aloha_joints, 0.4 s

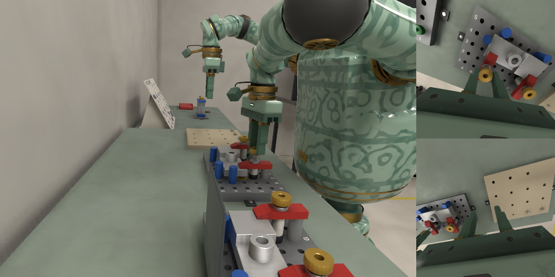R joints 134 45 -119 118 139 -93 92, 422 -200 187, 0 0 -100, 0 -100 0, 40. L joints 105 32 -102 133 118 -96 145, 326 97 89, -1 0 -100, 26 -97 0, 29. Torso joints 308. Base. Camera 514 703 269, -10 -96 -25, -99 9 6
[1.836, 0.554, -1.778, 2.320, 2.061, -1.670, 2.523, 0.26, 2.340, 0.782, -2.071, 2.061, 2.419, -1.615, 1.612, 0.36, 0.308, 0.000, 0.000, 0.000]

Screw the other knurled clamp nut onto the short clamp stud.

[1.828, 0.541, -1.786, 2.316, 2.035, -1.668, 2.535, 0.00, 2.340, 0.782, -2.071, 2.061, 2.419, -1.615, 1.612, 0.36, 0.308, 0.000, 0.000, 0.000]
